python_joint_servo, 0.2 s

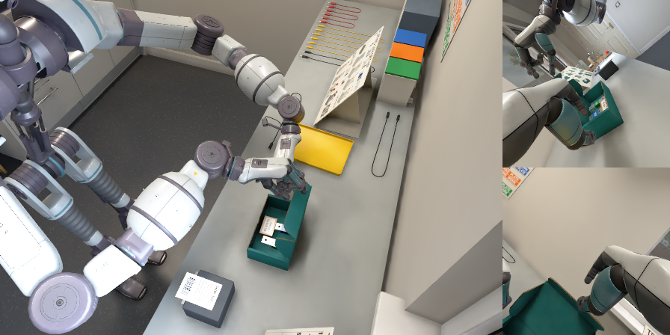R joints 78 26 -77 108 -3 -69 67, 776 94 1052, 59 5 -81, 77 28 58, 19, tips 22 30 154, 22 86 155, 9 55 93. L joints 62 55 -61 87 125 -45 -89, 717 230 881, 28 -34 -90, -10 92 -38, 23, tips 21 -27 153, 23 -87 155, 9 -54 93. Torso joints 522. Base. Camera 890 -460 1878, -24 56 -79, 92 38 -1
right.servo_j([1.365, 0.454, -1.347, 1.885, -0.053, -1.202, 1.174])
right.gripper.move(0.019)
right.move_thumb(0.022, 0.030, 0.154)
right.move_index(0.022, 0.086, 0.155)
right.move_middle(0.009, 0.055, 0.093)
left.servo_j([1.086, 0.961, -1.065, 1.512, 2.190, -0.782, -1.554])
left.gripper.move(0.023)
left.move_thumb(0.021, -0.027, 0.153)
left.move_index(0.023, -0.087, 0.155)
left.move_middle(0.009, -0.054, 0.093)
torso.move(0.522)
base.move(0.000, 0.000, 0.000)

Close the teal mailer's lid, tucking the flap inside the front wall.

right.servo_j([1.446, 0.461, -1.369, 1.834, 0.133, -1.122, 1.054])
right.gripper.move(0.020)
right.move_thumb(0.021, 0.030, 0.154)
right.move_index(0.023, 0.085, 0.155)
right.move_middle(0.009, 0.054, 0.092)
left.servo_j([1.012, 0.893, -0.939, 1.371, 2.384, -0.890, -1.724])
left.move_index(0.022, -0.088, 0.155)
